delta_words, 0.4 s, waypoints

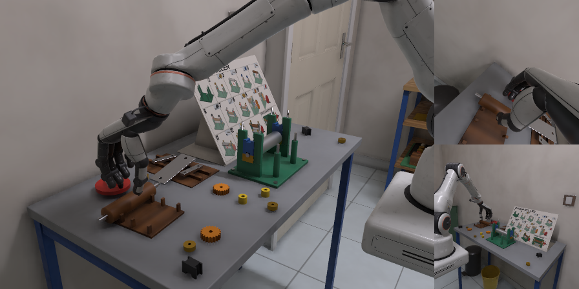R -209 416 782, 0 100 0, -85 0 52, 50, tips 21 31 176, 30 103 178, 6 102 178, -18 103 172, -39 106 155. Base. Camera 496, 0 38 93, 100 -1 0

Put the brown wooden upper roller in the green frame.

R left 3 down 39 near 9 tipaway 0 close 1t500500500m500500500r500500500l500500500 B500500500
